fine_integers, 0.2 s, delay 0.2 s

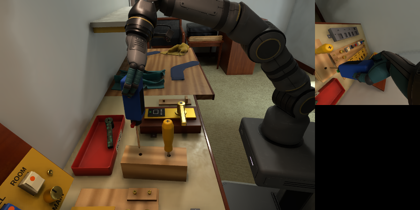R 548 231 295, 38 6 -92, -24 97 -3, 32, tips 28 14 104, 17 61 105, 4 58 105. Base. Camera 413 595 487, 16 -83 -53, -99 -17 -3
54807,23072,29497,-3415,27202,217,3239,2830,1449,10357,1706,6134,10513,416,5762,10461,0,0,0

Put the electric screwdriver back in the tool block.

54795,23096,28809,-3408,27175,230,1734,2087,5059,9048,1738,4188,9926,433,4267,9800,-7,-13,-1
